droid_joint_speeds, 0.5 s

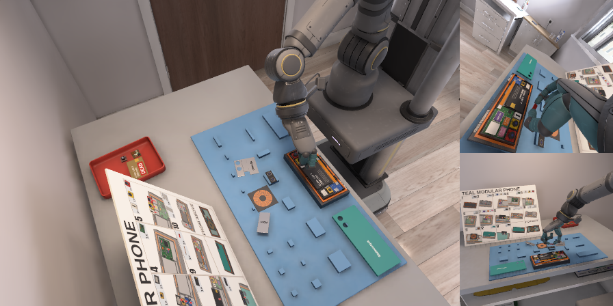R joints -14 2 2 116 43 54 -81, 377 204 889, -9 2 -100, 25 97 -1, 7, tips 15 26 90, 15 52 91, 6 37 53. Torso joints 410. Base. Camera 684 509 1490, -23 -54 -81, -89 45 -4

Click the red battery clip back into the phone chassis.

[0.05, 0.16, -0.01, 0.07, 0.17, 0.20, -0.69, 1.00, 0.000, 0.000, 0.000, 0.000, 0.000, 0.000, 0.000, 0.000, 0.000, 0.000, 0.000, 0.000, 0.000]
